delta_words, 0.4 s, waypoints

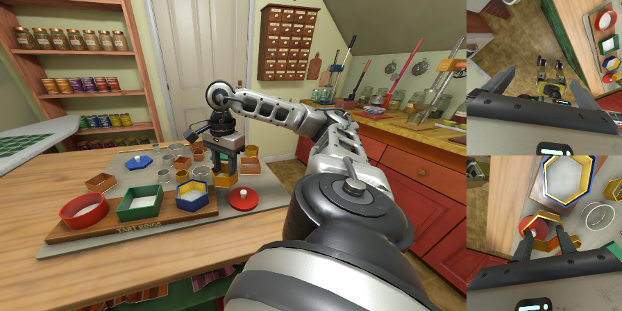R -25 263 370, 2 100 -1, -78 2 63, 46. L -367 -70 -69, 0 100 0, 51 0 86, 110. Base. Head -59 30. Camera 387, 0 49 87, 100 0 0

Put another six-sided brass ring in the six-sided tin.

R left 87 up 3 near 20 cw 8 open 1 L right 0 tipaway 0 B500500500 E500500
